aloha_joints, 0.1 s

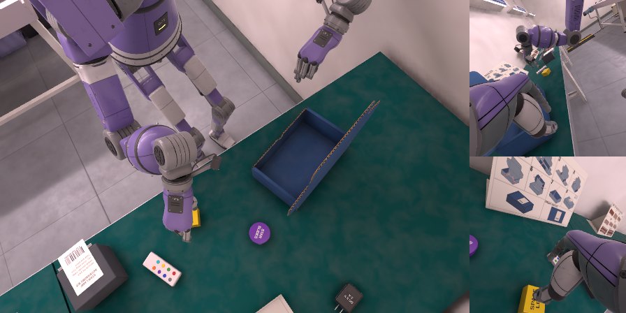R joints 46 21 -3 116 -12 -113 47, 485 -341 101, -2 -5 -100, 58 -81 3, 39, tips 15 9 125, 15 84 125, 6 43 74, -10 40 66. L joints 90 66 -75 104 125 -56 -70, 436 161 124, 0 -26 -97, -1 97 -26, 10, tips 15 -29 124, 15 -65 125, 7 -43 74, -10 -40 66. Torso joints 424. Base. Camera 709 -309 830, -33 21 -92, 73 68 -10
[1.571, 1.147, -1.313, 1.821, 2.187, -0.981, -1.215, 0.10, 0.015, -0.029, 0.124, 0.015, -0.065, 0.125, 0.007, -0.043, 0.074, -0.010, -0.040, 0.066, 0.795, 0.371, -0.053, 2.027, -0.207, -1.966, 0.816, 0.41, 0.015, 0.009, 0.125, 0.015, 0.084, 0.125, 0.006, 0.043, 0.074, -0.010, 0.040, 0.066, 0.424, 0.000, 0.000, 0.000]

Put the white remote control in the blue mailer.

[1.571, 1.147, -1.313, 1.820, 2.186, -0.981, -1.216, 0.11, 0.015, -0.029, 0.124, 0.015, -0.064, 0.125, 0.007, -0.044, 0.073, -0.010, -0.040, 0.065, 0.812, 0.404, 0.069, 1.913, -0.220, -1.931, 0.864, 0.41, 0.015, 0.009, 0.125, 0.015, 0.084, 0.125, 0.006, 0.043, 0.075, -0.010, 0.040, 0.066, 0.424, 0.000, 0.000, 0.000]
